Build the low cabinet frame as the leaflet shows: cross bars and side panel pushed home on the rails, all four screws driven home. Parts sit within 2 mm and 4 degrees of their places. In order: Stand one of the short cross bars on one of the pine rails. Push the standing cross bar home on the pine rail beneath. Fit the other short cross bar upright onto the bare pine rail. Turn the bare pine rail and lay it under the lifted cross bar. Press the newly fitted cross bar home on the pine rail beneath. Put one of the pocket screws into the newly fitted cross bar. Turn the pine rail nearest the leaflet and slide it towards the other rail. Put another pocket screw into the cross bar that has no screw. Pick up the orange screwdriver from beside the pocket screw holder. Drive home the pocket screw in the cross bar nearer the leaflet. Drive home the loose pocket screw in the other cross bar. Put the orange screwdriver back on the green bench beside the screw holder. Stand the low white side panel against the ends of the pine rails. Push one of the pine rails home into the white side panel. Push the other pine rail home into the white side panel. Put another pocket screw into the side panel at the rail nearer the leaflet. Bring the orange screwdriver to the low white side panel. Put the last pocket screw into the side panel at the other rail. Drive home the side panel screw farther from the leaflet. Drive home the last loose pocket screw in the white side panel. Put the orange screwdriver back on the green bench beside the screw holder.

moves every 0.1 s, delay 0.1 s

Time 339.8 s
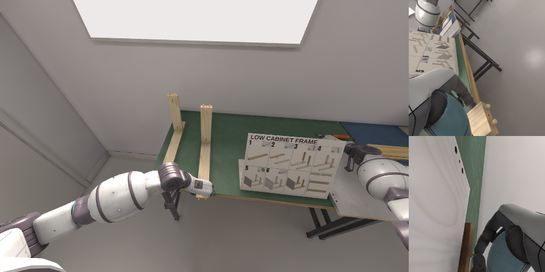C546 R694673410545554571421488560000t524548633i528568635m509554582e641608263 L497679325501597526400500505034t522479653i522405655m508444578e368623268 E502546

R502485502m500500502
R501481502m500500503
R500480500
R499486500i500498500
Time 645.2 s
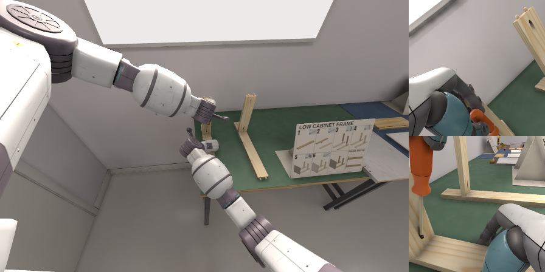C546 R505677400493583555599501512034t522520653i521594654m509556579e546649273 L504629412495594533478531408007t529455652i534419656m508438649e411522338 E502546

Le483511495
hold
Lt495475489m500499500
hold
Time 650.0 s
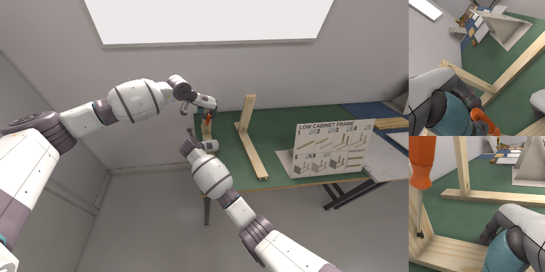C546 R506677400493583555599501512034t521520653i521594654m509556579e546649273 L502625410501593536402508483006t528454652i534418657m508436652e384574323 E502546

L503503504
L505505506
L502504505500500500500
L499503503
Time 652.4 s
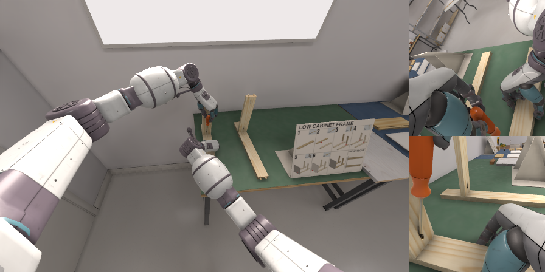C546 R506677400493583555599501512034t522520653i522594654m509556579e547649274 L504628414504596528419487557004t527452651i536417656m508439650e406571335 E502546

L504507503498541516500
L504507503498541516500
L504507502499541516500t504478491
L503507502499541516500t503478491i495524493
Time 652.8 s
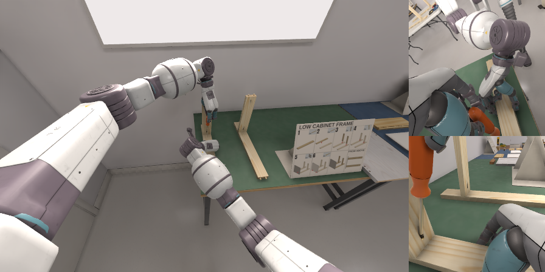C546 R506677400493583555599501512034t522520653i522594654m509556579e547649274 L505629414500597524466477591003t522451651i536417656m508439650e429563342 E502546

L503505501499541516500
L503506500499541516500
L502506501499530512500
L501506501500515507500t499477490i497526492m500499500
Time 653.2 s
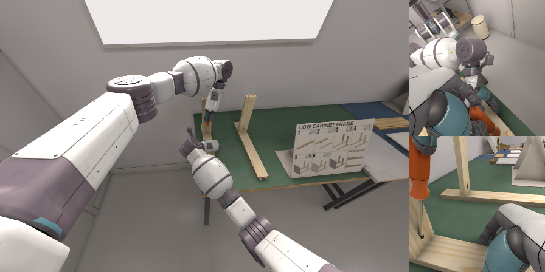C546 R506677400493583555599501512034t522520653i521594654m509556579e547649274 L506629413494597524524478595003t526452651i534416657m508441648e448557344 E502546

hold
Lt496477490m500498501
hold
L499504503500497498500
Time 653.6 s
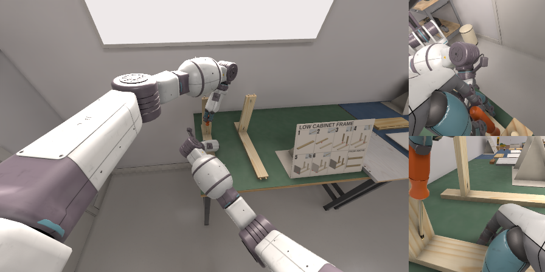C546 R506677400493583555599501512034t522520653i521594654m509556579e547649274 L507629413492597525530479593003t526451651i536416657m508440649e451556344 E502546

L498503503501486494500
L497501503501475491500
L496500502502471489500
L496499501501475490500t500486495i496516496
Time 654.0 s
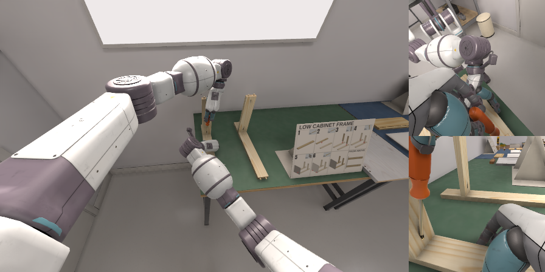C546 R506677400493583555599501512034t522520653i521594654m509556579e546649273 L506629414494597524506477597002t522451651i537418656m508439650e447558343 E502546

L497499500501486494500t502497499i499503499
L500500500500495497500t503501500i499498500
Li500498500m500499500
Lt502501500i499499500
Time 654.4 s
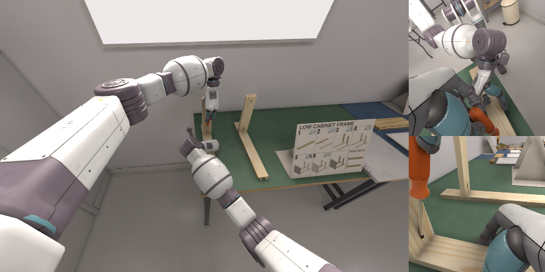C546 R506677400493583555599501512034t521520653i521594654m509556579e547649273 L506628414496597524486476596005t522452651i537415657m508439650e440559343 E502546

Li500499500m500498500
Lt501504500i499497499m500495500
Lt499510501i498497498m500485502
Lt499511502i497499498m501482504
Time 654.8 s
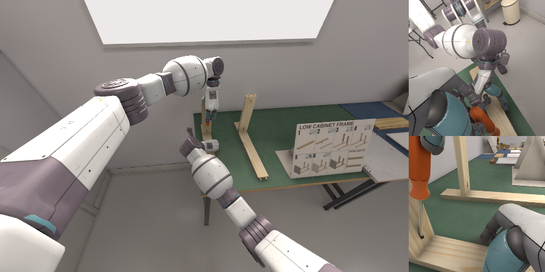C546 R506677400493583555599501512034t521520653i521594654m509556579e547649273 L506628414497597524487476596010t524455651i536413656m508435649e439560343 E502546

Lt498508502i497502499m501486504
L500501499501498500500t499505501i499504500
L498501497503492498500i500504500
L497501495506487497500i500503500m500499501
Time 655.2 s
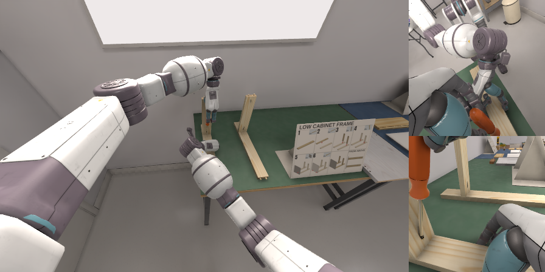C546 R506677400493583555599501512034t521520653i521594654m509556579e546649273 L506628414496597525485475596028t522465653i534414655m509419654e439560343 E502546

L495501495507484496500
L496501495506485496500t500498501i500503500m500501501
L498501497503491497500t500496500i500506500m500505500
L500501499501497498500i500506500
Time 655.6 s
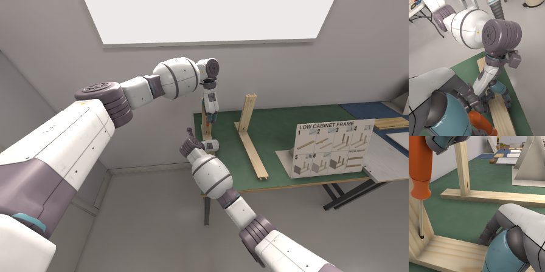C546 R506677400493583555599501512034t521520653i521594654m509556579e547649273 L505629412495594533465468588026t522465653i534417655m509419655e427561341 E502546

Lt500494500i500506500m500506500
Li500506500m500505500
Lt500499499i500502499m500501499
Lt501488496i499507498m500506497
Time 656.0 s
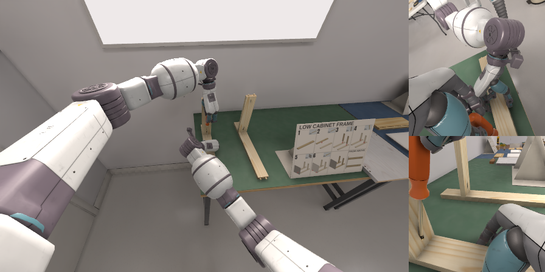C546 R506677400493583555599501512034t521520653i521594654m509556579e547649273 L505628412496594533464468588018t522462654i534423655m509424655e425562341 E502546

Lt502476492i498511496m499510495
Lt503470489i497514495m499513494
Li497514495
Li497516495m499515494
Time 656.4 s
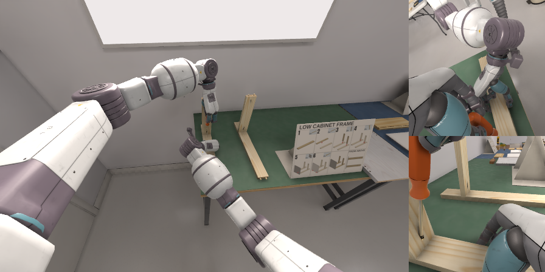C546 R506677400493583555599501512034t521520653i521594654m509556579e547649273 L504629412496594533464468588014t522459653i534424655m509425654e425562341 E502546

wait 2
L500502501500503501500t503472489
L499504502500508503500
L499505502499521508500
L500506502499532512500
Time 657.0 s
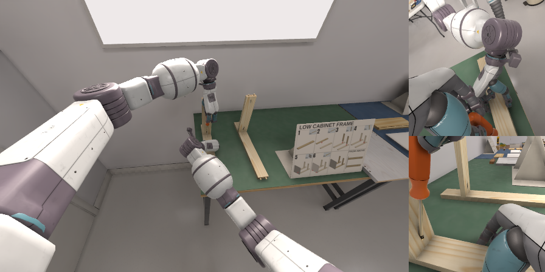C546 R506677400493583555599501512034t521520653i521594654m509556579e547649273 L505629412496594533468468589014t522459653i534424655m508426654e427562341 E502546

L501506502499539514500
L501506502499540515500i498517494m500512495
L500506502498541515500t496472489m500510495
L500506502498541516500
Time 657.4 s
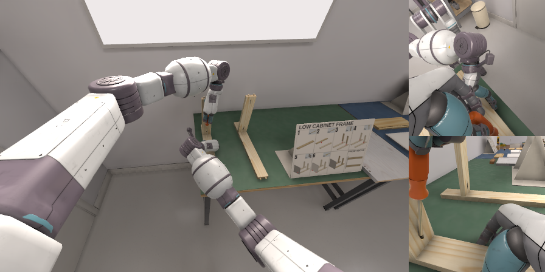C546 R505677400493583555599501512034t521520653i521594654m509556579e546649274 L504629413497594533519468593013t529459652i533422655m508429653e438557344 E502546

L500504502499541516500t495473490i497519493m500504498
L500504501499540515500
L500504501498541515500
L500504501498541515500t493474490m500502499
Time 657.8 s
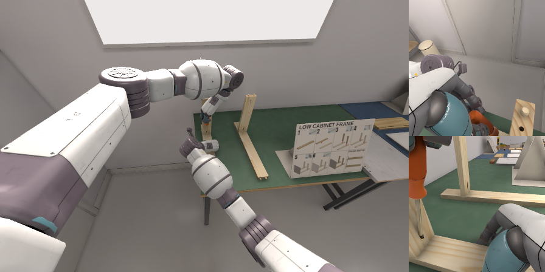C546 R506677400493583555599501512034t521520653i521594654m509556579e546649273 L505629413496594533570479568011t527458652i534421655m508433651e445552344 E502546

L501504501499541515500
L500504501499541514500
L500504501498542514500
L499504500498542514500
